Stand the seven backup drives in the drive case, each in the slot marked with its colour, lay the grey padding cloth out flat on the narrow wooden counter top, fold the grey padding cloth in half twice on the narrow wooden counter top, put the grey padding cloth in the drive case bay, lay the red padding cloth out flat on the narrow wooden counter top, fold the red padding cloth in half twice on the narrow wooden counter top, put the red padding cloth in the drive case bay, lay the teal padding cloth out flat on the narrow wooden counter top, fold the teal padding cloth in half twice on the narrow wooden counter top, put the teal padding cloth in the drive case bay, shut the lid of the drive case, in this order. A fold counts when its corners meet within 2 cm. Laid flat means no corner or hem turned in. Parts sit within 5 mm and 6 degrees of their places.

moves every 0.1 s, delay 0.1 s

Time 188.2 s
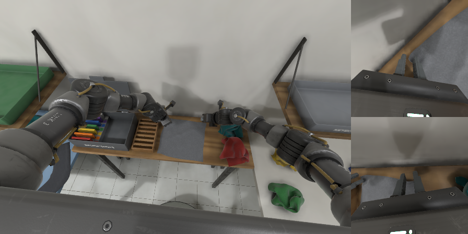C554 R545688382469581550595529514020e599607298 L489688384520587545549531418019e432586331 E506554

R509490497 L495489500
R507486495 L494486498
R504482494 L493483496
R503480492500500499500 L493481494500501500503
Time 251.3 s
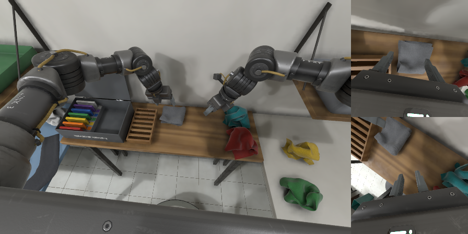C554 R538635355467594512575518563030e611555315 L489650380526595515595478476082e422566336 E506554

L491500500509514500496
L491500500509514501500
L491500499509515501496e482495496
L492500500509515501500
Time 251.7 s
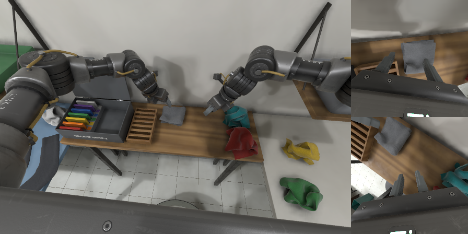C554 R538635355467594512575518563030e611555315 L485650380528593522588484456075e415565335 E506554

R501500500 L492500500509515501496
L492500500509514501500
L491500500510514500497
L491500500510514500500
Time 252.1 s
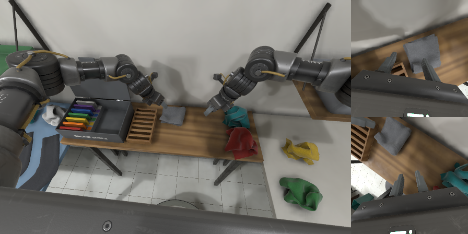C554 R538636355467594512575518563030e611556315 L481650380533590528575493435064e407565333 E506554

L491500499509514501496
L492499500509514501500
L492500499509515501496
L492500499509515501500
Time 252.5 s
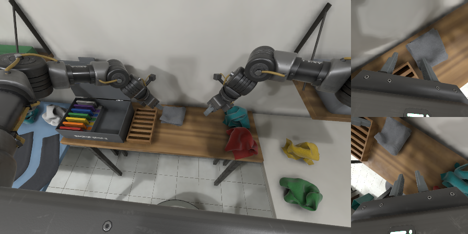C554 R538635355467594512575518563030e611556315 L478650380538587533561504421056e400565330 E506554

L492500499509515501496
L492500500509514501500e487499494
L492500499509514500500e487498494
L492499499509514500500
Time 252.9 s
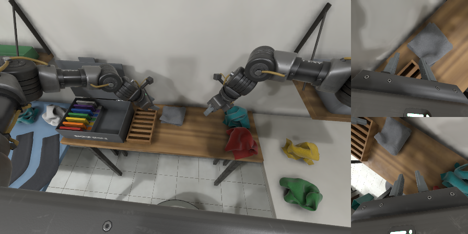C554 R538635355467594512575518563030e611556315 L475650380543583535545514412052e396565328 E506554

L493500499508513501500
L494500500506510501500
L496500499504507500500
hold
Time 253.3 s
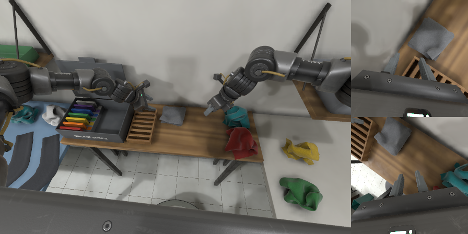C554 R538635355467594512575518563030e611556315 L472650379549580536527525407052e391565325 E506554

hold
hold
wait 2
L501500500
hold
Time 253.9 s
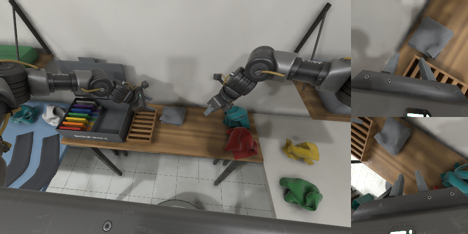C554 R538635355467594512575518563030e611556315 L471650379550579536526526407052e390565325 E506554

hold
hold
R498501501500502500500
R496502503499505499503
R493504507499510498500
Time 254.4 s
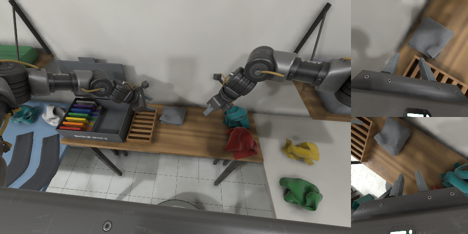C554 R538636356468594513577518561030e610556315 L472650379550579536526526407052e390565325 E506554

R490506510498513497505
R488508511498515497500
R487509511498516497500
R488509511498517497500
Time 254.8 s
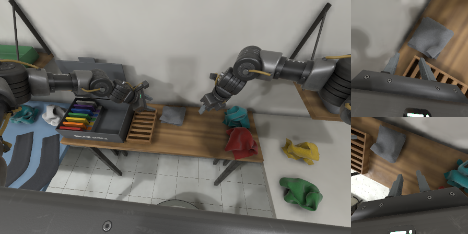C554 R533639360474595516588517544035e602558319 L472650379550579536526525407052e391565325 E506554

R488508511498517497504
R488508511498516497500
R487508511499516497500
R487508511499516496500e469500508
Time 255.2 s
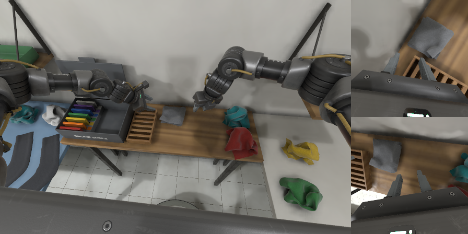C554 R529642364481597518596514524039e594560321 L472650379550579536526526407052e391565325 E506554

R487508511498517496504
R488508511498516497500
R488508511498516497500
R488508511499515497500
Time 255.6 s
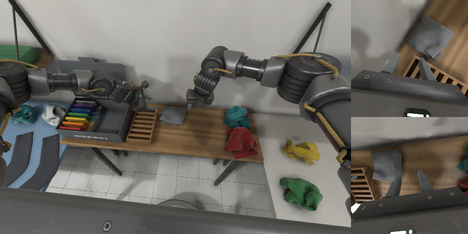C554 R523646369491598518600509498043e578561325 L472650379550579536526525407052e391565325 E506554

R488509511499513497500
R488511511499509498500
R488513511500506499500
R488514511
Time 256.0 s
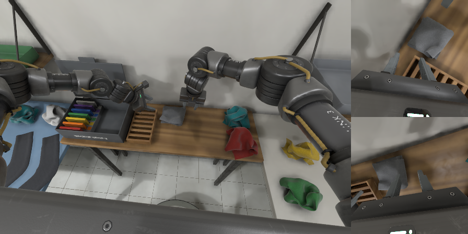C554 R519649373496598517599506485043e568563325 L472650379550579536526525407052e391565325 E506554

R488514511
R489513511
R490513511
R492510508
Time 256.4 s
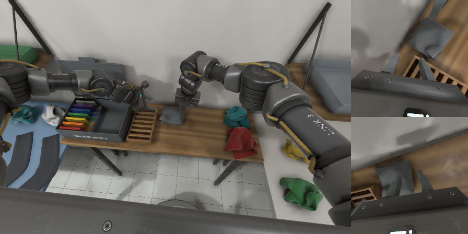C554 R514655378497598518598506483043e556566324 L472650379550579536526525407052e391565325 E506554

R494507505
R498503503
R499501501
hold
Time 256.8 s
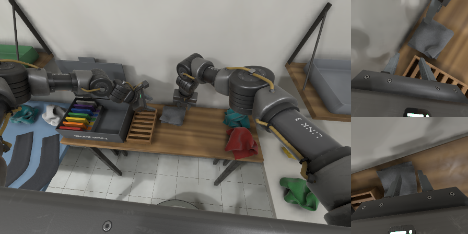C554 R512658380497598518598506483043e549569322 L472650379550579536526525407052e391565325 E506554

hold
R500502500
R500505500499500499500
R500510499498500498500
R500513498498500498500
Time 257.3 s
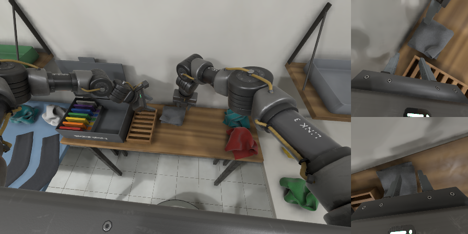C554 R512659380497598518598506483043e548569322 L472650379550579536526525407052e391565325 E506554

R500516497497500497500
R500512500
R496506502e475507488
R499504502500500499500e495502497
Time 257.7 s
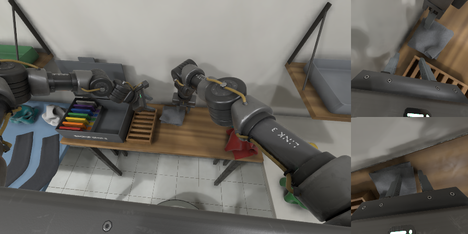C554 R512664379500599514599502483043e533574316 L472650379550579536526525407052e391565325 E506554

R501504499e499501499
R501502499500500499500e500500500
R500500500
hold
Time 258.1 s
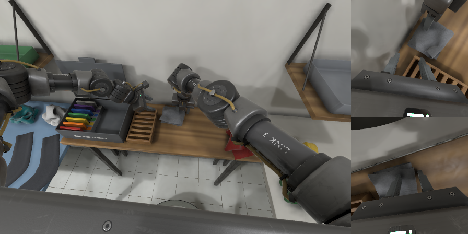C554 R512666379501599514599501483043e531575315 L472650379550579536526525407052e390565325 E506554

hold
R501500500500500500487
R501500500
hold
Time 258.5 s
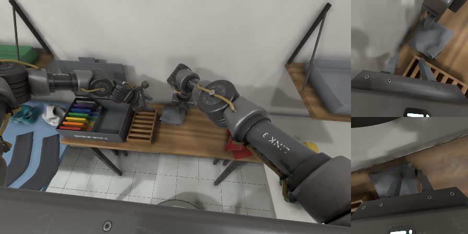C554 R512666380502599514599501483037e532575315 L472650379550579536526525407052e391565325 E506554

hold
R500500500500500500487
hold
hold
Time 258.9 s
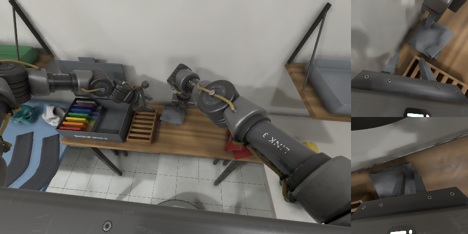C554 R512666380502599514599501483017e532575315 L472650379550579536526525407052e391565325 E506554

hold
R500500500500500500482
hold
hold
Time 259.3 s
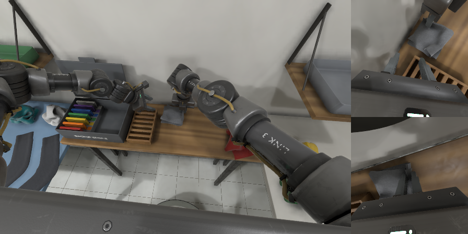C554 R512666380502599514599501483007e531575315 L472650379550579536526525407052e391565325 E506554

R500500499
hold
hold
hold
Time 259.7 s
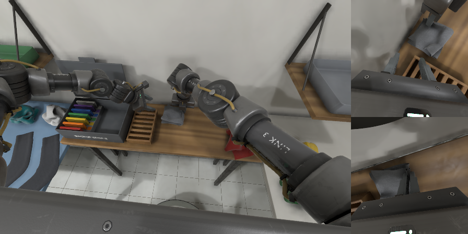C554 R512666380502599514599501483006e532575315 L472650379550579536526525407052e391565325 E506554

hold
R502500499e501501500
R504501498e506500502
R505500498e511498505
R505500497e514497506
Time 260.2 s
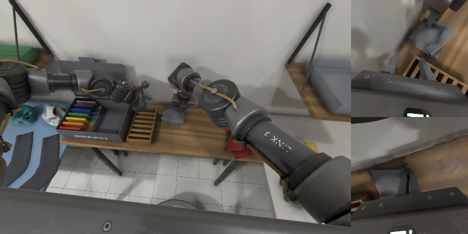C554 R512666379501599514599501483006e533575316 L472650379550579536526525407052e391565325 E506554

R505500497
R505500497
R505499498
R504499498
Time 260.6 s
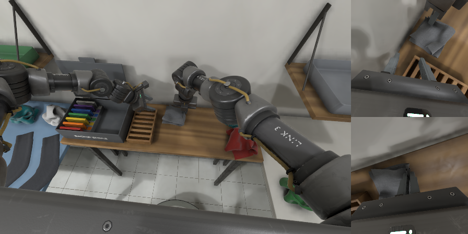C554 R514666378502599514599501483006e539573318 L472650379550579536526525407052e391565325 E506554

R503500498
hold
hold
hold
